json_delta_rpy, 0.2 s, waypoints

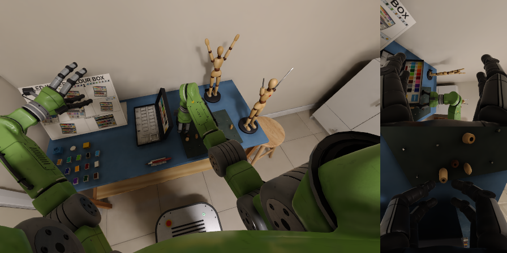R 556 -69 816, 1 18 -98, -100 9 1, 26, tips 18 -21 147, 18 21 147, -18 21 147, -18 -21 147. L 615 279 1129, 80 -57 -19, -3 -35 94, 126, tips 19 74 147, 18 -74 146, -18 -74 147, -18 74 147. Base. Head -13 57. Camera 102 -14 1526, 53 -12 -84, -22 -98 0

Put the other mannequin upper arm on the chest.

{"right": {"position": {"x": 0.4, "y": 1.1, "z": -3.5}, "rotation": {"roll": 0.3, "pitch": -0.5, "yaw": -0.6}, "thumb": {"thumb_x": 0.0, "thumb_y": -0.1, "thumb_z": 0.0}, "index": {"index_x": 0.0, "index_y": -0.7, "index_z": -0.1}, "middle": {"middle_x": 0.0, "middle_y": 0.0, "middle_z": -0.1}, "ring": {"ring_x": 0.0, "ring_y": -0.1, "ring_z": 0.0}}, "left": {"position": {"x": -0.4, "y": -0.3, "z": 0.3}, "rotation": {"roll": 0.1, "pitch": 0.0, "yaw": -0.1}, "thumb": {"thumb_x": 0.0, "thumb_y": 0.9, "thumb_z": -0.1}, "middle": {"middle_x": 0.0, "middle_y": 0.1, "middle_z": 0.1}, "ring": {"ring_x": 0.0, "ring_y": -0.1, "ring_z": 0.0}}, "base": {"forward": 0.0, "left": -0.2, "turn_left": 0.0}}
